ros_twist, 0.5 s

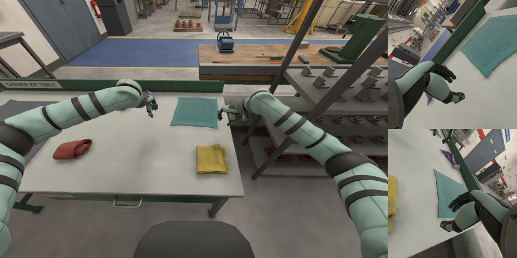R 578 -147 305, 4 6 -100, 71 70 7, 35, tips 13 16 104, 18 63 105, 4 63 105. L 605 195 340, 5 0 -100, -100 4 -5, 37, tips 13 -14 105, 17 -64 106, 3 -64 105. Base. Head 0 42. Camera 142 0 752, 65 0 -76, 0 -100 0

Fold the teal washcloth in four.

right_twist: {linear: {x: 0.047, y: 0.024, z: 0.002}, angular: {x: -0.04, y: 0.01, z: -0.52}}
right_gripper: {position: 0.037}
right_thumb: {thumb_x: 0.000, thumb_y: -0.002, thumb_z: 0.000}
right_index: {index_x: 0.000, index_y: 0.003, index_z: 0.000}
right_middle: {middle_x: 0.000, middle_y: 0.003, middle_z: 0.000}
left_twist: {linear: {x: 0.040, y: -0.072, z: -0.040}, angular: {x: 0.00, y: 0.02, z: -0.04}}
left_gripper: {position: 0.037}
left_thumb: {thumb_x: 0.000, thumb_y: 0.000, thumb_z: 0.000}
left_index: {index_x: 0.000, index_y: -0.002, index_z: 0.000}
left_middle: {middle_x: 0.000, middle_y: 0.000, middle_z: 0.000}
cmd_vel: {linear: {x: 0.000, y: 0.000}, angular: {z: 0.000}}
head: {pan: 0.00, tilt: 0.00}
